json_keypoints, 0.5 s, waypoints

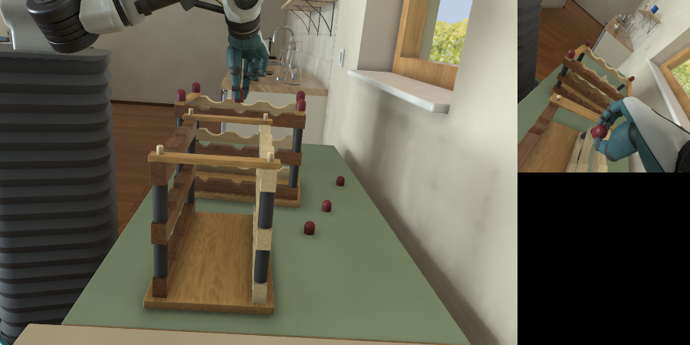R 429 -469 332, 0 0 -100, 42 91 0, 18, tips 15 29 124, 24 64 125, 6 62 125, -10 38 59, -21 40 53. Base. Camera 227 -1324 455, 27 91 -32, 96 -27 7
{"arm": {"points": [428.2, -468.7, 451.7, 420.5, -486.1, 331.7, 436.5, -451.5, 331.7], "thumb": [15.3, 29.5, 123.9], "index": [23.6, 63.6, 125.2], "middle": [6.2, 61.6, 124.9], "ring": [-9.9, 38.0, 58.9], "little": [-21.4, 39.5, 53.4]}, "base": [0.0, 0.0, 0.000]}

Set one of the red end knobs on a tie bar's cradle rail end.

{"arm": {"points": [429.0, -468.8, 451.4, 424.5, -479.3, 331.4, 434.2, -458.3, 331.5], "thumb": [17.3, 46.9, 118.4], "index": [22.0, 53.8, 122.1], "middle": [5.8, 53.8, 121.4], "ring": [-10.1, 38.0, 59.3], "little": [-21.0, 39.6, 53.4]}, "base": [-1.5, -103.4, 0.000]}
